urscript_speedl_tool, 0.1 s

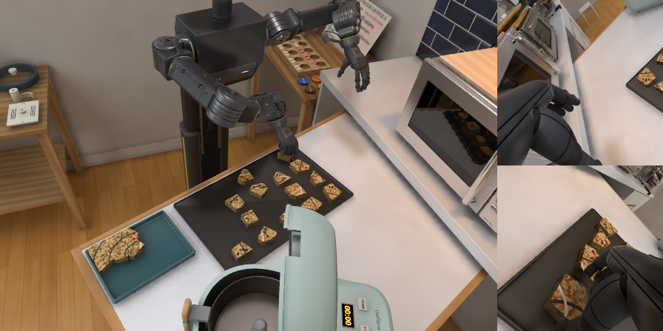R 192 964 1032, 0 100 0, 66 0 -75, 37, tips 13 5 105, 12 73 105, 5 37 62, -8 34 55, -18 33 50. L 376 695 1110, -1 100 -1, -53 0 85, 81, tips 13 10 103, 18 -89 104, 3 -90 105, -11 -90 102, -24 -88 86. Base. Camera 991, 3 71 71, 100 -5 0

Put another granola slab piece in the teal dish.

speedl(in_tool([0.000, 0.000, 0.000, 0.00, 0.00, 0.00]), a=5) # right
rq_move(146) # right
set_thumb([0.000, 0.022, 0.000]) # right
set_index([0.000, -0.033, 0.000]) # right
set_middle([0.000, 0.000, 0.000]) # right
set_ring([0.000, 0.000, 0.000]) # right
set_little([0.000, 0.000, 0.000]) # right
speedl(in_tool([0.000, 0.000, 0.000, 0.00, 0.00, 0.00]), a=5) # left
rq_move(0) # left
set_thumb([0.000, 0.000, 0.000]) # left
set_index([0.000, 0.000, 0.000]) # left
set_middle([0.000, 0.000, 0.000]) # left
set_ring([0.000, 0.000, 0.000]) # left
set_little([0.000, 0.000, 0.000]) # left
set_base([0.000, 0.000, 0.00])
